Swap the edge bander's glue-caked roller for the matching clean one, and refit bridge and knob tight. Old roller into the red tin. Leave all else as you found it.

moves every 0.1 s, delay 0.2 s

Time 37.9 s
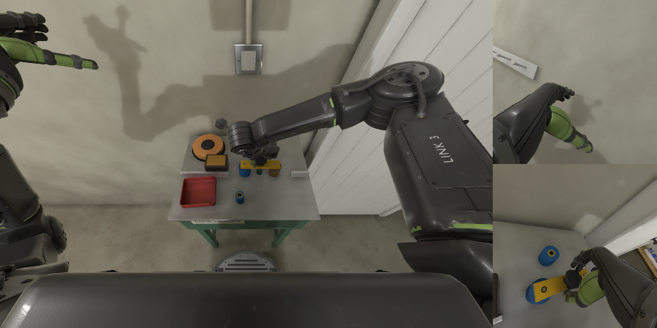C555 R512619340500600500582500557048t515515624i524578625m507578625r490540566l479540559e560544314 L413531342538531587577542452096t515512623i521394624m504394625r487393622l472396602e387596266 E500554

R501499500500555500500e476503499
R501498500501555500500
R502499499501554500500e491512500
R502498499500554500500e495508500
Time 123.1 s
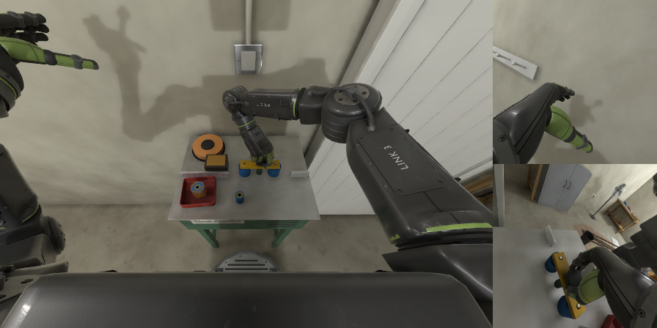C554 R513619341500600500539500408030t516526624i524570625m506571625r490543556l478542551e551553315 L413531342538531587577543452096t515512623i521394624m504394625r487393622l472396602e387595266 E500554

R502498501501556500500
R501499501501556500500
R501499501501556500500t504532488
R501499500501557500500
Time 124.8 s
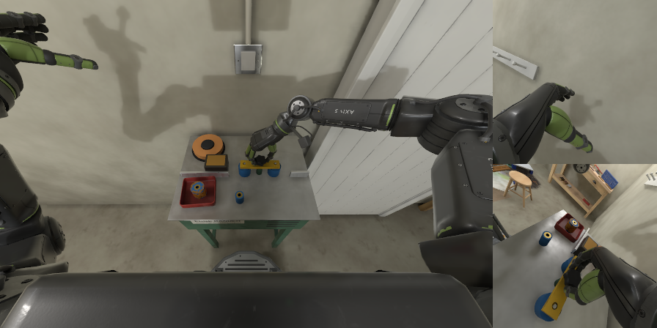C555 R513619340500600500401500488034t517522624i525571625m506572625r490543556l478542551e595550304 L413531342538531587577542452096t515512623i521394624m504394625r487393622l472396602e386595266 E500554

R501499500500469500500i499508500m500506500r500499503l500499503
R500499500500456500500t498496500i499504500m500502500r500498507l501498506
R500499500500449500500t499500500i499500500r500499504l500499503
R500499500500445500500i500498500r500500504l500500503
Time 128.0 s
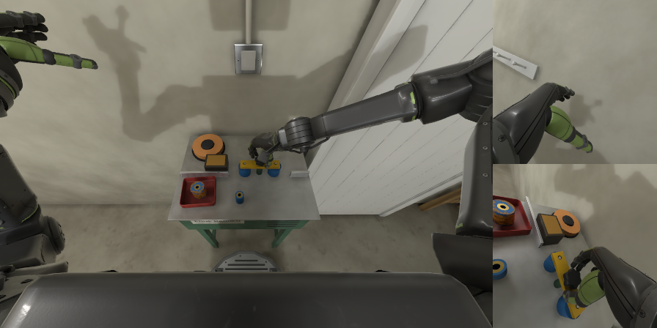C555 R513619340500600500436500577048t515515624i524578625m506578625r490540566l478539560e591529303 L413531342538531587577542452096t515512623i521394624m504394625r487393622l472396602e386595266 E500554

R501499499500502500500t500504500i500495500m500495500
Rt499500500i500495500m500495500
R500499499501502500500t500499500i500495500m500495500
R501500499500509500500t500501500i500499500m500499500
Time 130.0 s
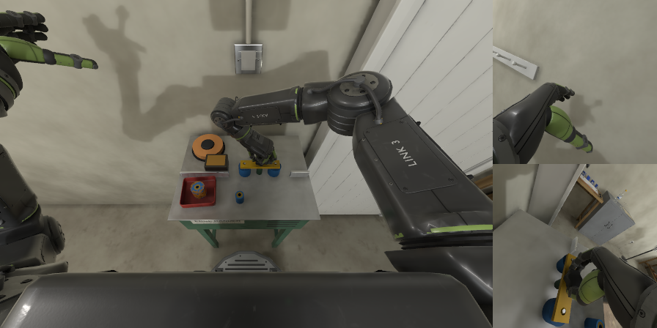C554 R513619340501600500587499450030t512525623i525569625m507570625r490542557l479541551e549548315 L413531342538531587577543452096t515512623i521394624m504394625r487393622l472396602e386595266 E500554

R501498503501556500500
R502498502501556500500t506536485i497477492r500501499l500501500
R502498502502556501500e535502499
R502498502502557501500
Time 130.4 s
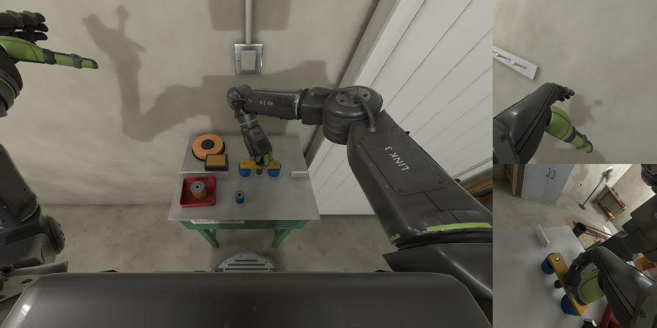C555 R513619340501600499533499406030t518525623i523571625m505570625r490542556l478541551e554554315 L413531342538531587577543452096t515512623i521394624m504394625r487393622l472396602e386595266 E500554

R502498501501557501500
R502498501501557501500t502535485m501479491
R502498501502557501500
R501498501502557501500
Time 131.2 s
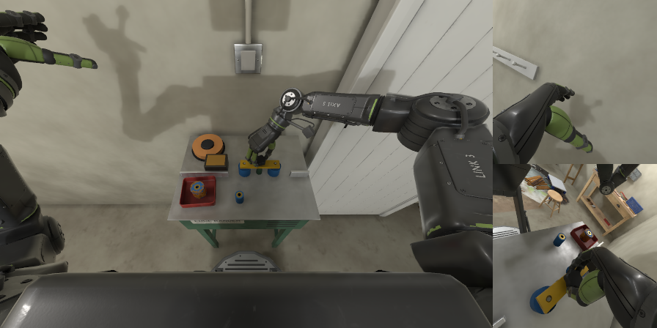C554 R513619340501600499402501482030t511524623i525568625m507570625r490543556l478542551e593549305 L413531342538531587577543452096t515512623i521394624m504394625r487393622l472396602e386595266 E500554

R501498503502520501500t513538485
R502498504
Rt518539484i496482493
hold
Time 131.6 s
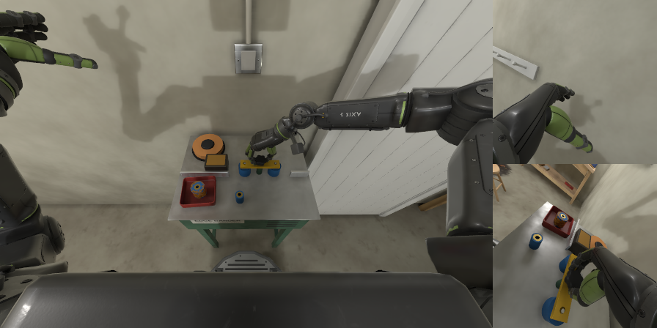C554 R513619339500600499401501514029t507524623i525566625m507570625r490543556l478542551e596542303 L413531342538531587577543452096t515512623i521394624m504394625r487393622l472396602e386595267 E500554

Rt511523494i497490497m499487496
Rt501502500i500499500m500499500
R503498504502501500500t499498500i500502500m500502500
R503498504502500500500t500496500i500504500m500504500
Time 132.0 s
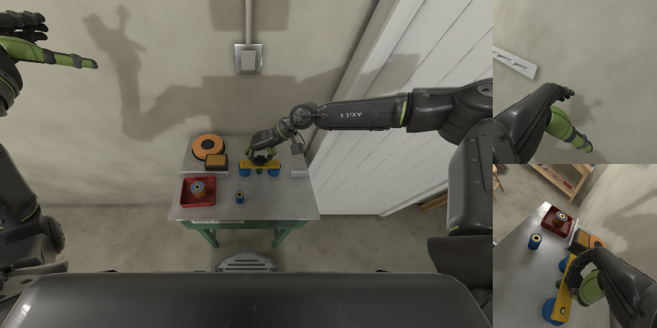C554 R513619339500600499401500514030t507523623i525567625m507570625r490543556l478542551e596542303 L413531342538531587577542452096t515512623i521394624m504394625r487393622l472396602e386595266 E500554

R502494504t502491500i500509500m500508500r500499502l500499501
R502485503t505480500i499523500m499522499r500499504l501498503
R503473501501500501500t506474501i499532499m499528500l501498506
R505464497502498500500i498524499m499518500r500499506l500499504
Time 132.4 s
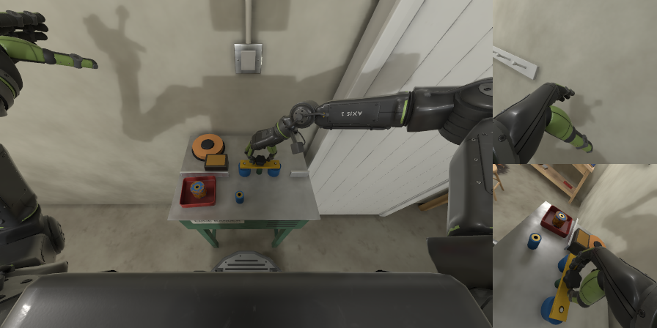C555 R513615340500600500401500514061t510509624i526584626m507587625r490541558l478540553e596540302 L413531342538531587577542452096t515512623i521394624m504394625r487393622l472396602e386595266 E500554

R513462491505495499500t503490500i498510499m500507500
R525467483510490499500t502498500i499499501r500500503l500500502
R535474477514487499500r500500502
R540478474515485499500r500500502
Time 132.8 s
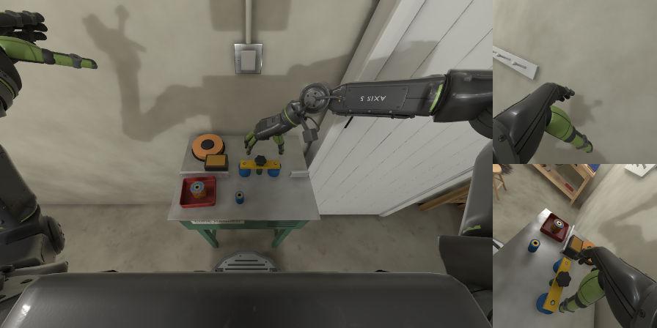C555 R521600335501599511400501503091t514494624i524600625m506599625r490541563l478540557e604533295 L413531342538531587577542452096t515512623i521394624m504394625r487393622l472396602e386595266 E500554

R540480474515484498500l501500501
R538482476515485498500r500500502l501500501
R533484479513487498500
R524488484510490499500l500499501
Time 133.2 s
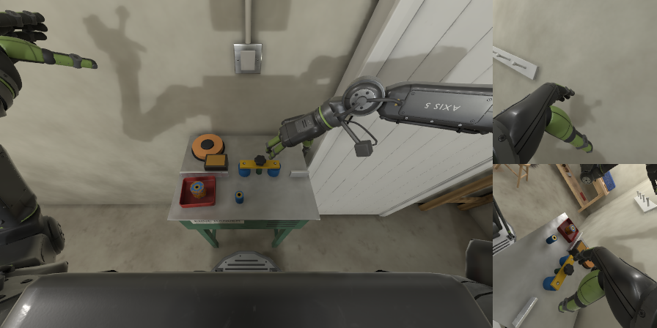C555 R537592326499594534402505482090t515494624i524599626m506599625r490541566l479540558e620534277 L413530342538531587577543452096t515512623i521394624m504394625r487393622l472396602e386595266 E500554

R515493490506494499500
R507497495502497499500
hold
hold
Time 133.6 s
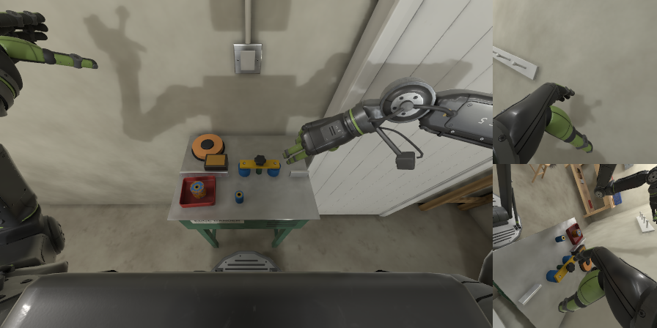C554 R542589323497591541404508475090t515494624i524599626m506599625r490541566l478539559e626538267 L413530342538531587577543452096t515512623i521394624m504394625r487393622l472396602e386595267 E500554

hold
hold
hold
R500499498
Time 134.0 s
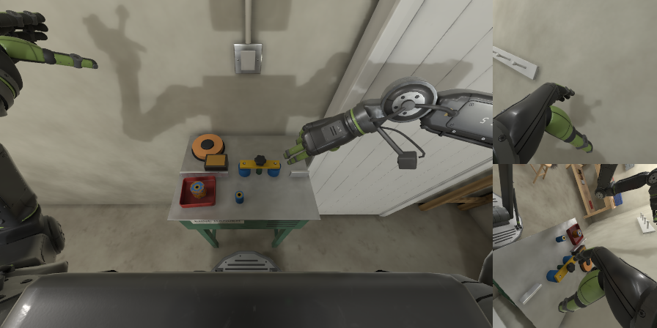C555 R542589323497591541404508474090t515494624i524599626m506599625r490541566l478539559e626537267 L413531342538531587577543452096t515512623i521394624m504394625r487393622l472396602e386595266 E500554

hold
hold
hold
R500499499
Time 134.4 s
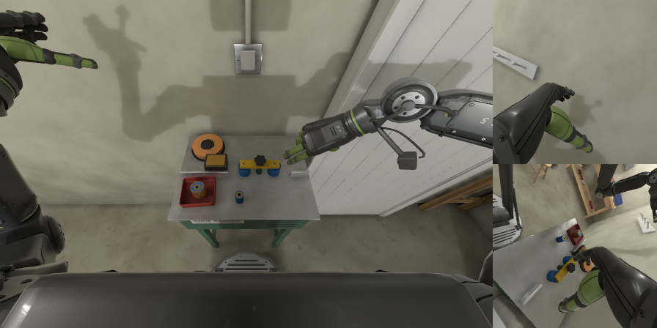C555 R542589322497591541404508474090t515494624i524599626m506599625r490541566l478539559e626537267 L413531342538531587577543452096t515512623i521394624m504394625r487393622l472396602e386595266 E500554

hold
hold
hold
hold
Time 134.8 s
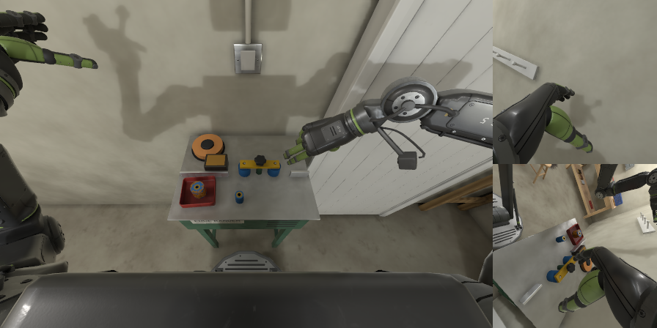C555 R542589322497591541404508475090t515494624i524599626m506599625r490541566l478539559e626537267 L413531342538531587577543452096t515512623i521394624m504394625r487393622l472396602e386595266 E500554

hold
hold
hold
hold
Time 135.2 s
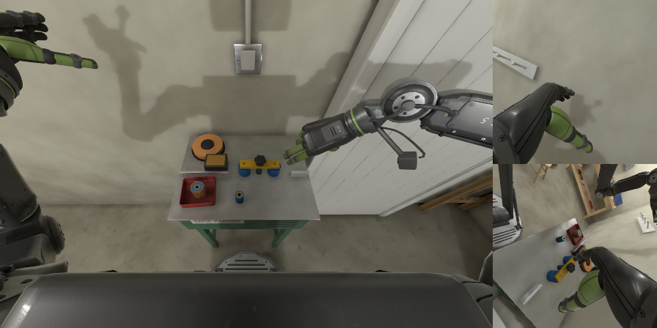C555 R542589322497591541404508474090t515494624i524599626m506599625r490541566l478539559e626537267 L413531342538531587577543452096t515512623i521394624m504394625r487393622l472396602e386595266 E500554

done
